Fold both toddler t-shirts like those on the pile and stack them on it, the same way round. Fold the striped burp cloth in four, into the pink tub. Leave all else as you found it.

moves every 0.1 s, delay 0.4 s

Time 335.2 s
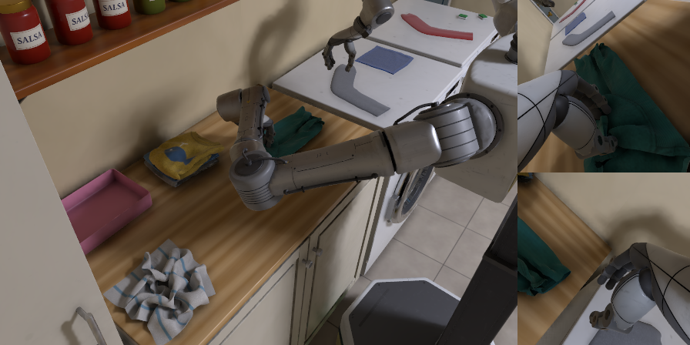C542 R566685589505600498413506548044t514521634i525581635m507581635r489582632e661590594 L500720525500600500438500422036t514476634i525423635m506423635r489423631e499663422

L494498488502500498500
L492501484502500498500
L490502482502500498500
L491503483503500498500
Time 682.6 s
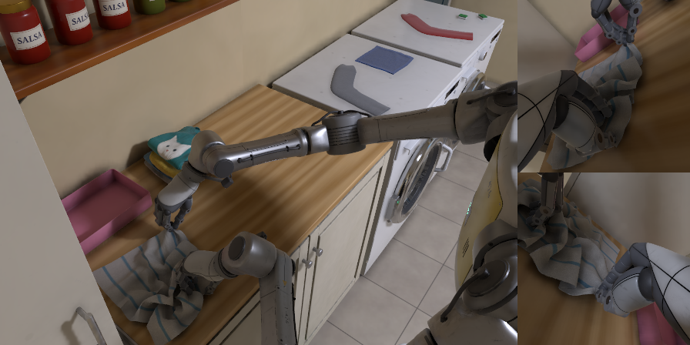C542 R443720442486599504426492433000t519553630i518564635m505556633r489556631e554670474 L464726399486599500592513463024t515470634i525430635m506429635r489434631e516694304

R501498507500501500500t502525485
R502498507500502500500t502525485
R502498507t502525485
R502499507500502501500t502525485
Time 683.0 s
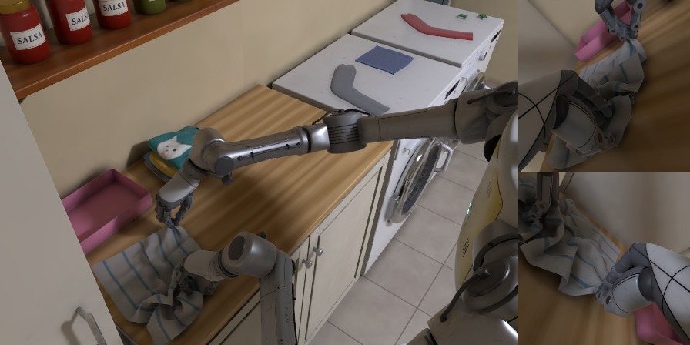C542 R443720445486599504424492435000t519553630i518564635m505556633r489556631e554670475 L464726399486599500592513463024t515470634i525430635m506429635r489434631e516694304

R502499507t502525485
R502499506500501500500t502525485
R501498506500501500500t502525485
R501498507500502500500t502525485
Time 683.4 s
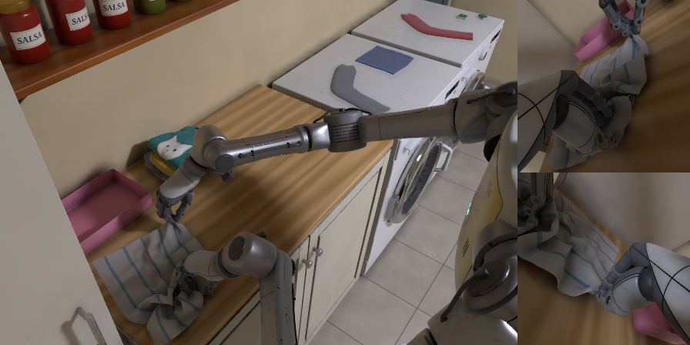C542 R443720448486599504423492437000t519553630i518564635m505556633r489556631e555670476 L464726399486599500592513463024t515470634i525430635m506429635r489434631e516694304

R502498507500502500500t502525485
R502498507500502500500t502525485
R502498507t502525485
R502498505500501500500t502525485
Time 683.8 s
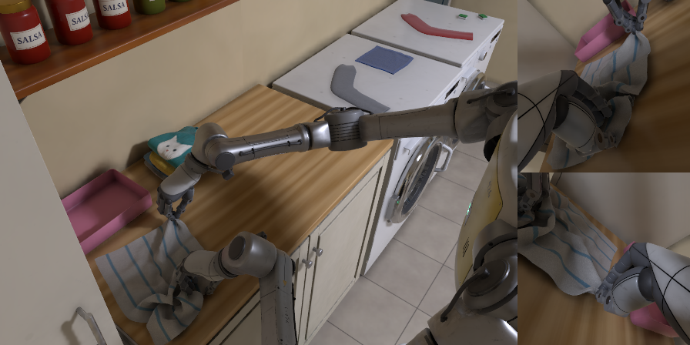C542 R443720451486599505422492439000t519553630i518564635m505556633r489556631e556670477 L464726399486599500592513463024t515470634i525430635m506429635r489434631e516694304

Rt502525485
Rt502525485
Rt502525485
Rt502525485
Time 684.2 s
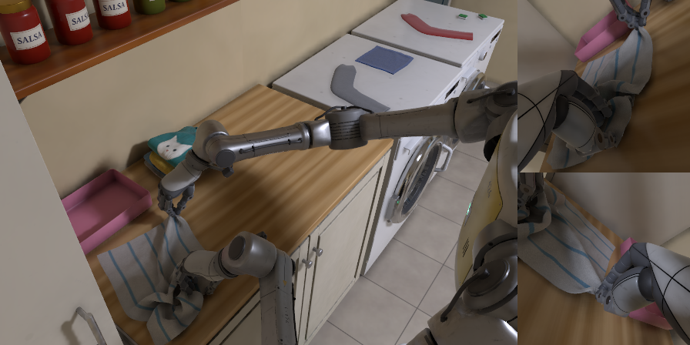C542 R443719454486599505420492441000t519553630i518564635m505556633r489556631e556670479 L464726399486599500592513463024t515470634i525430635m506429635r489434631e516694304

R505497503500502500500t502525485
R510495507500504500500t502525485
R514493509500505500500t502525485
R516492509500505500500t502525485
R516492510500506500500t502525485
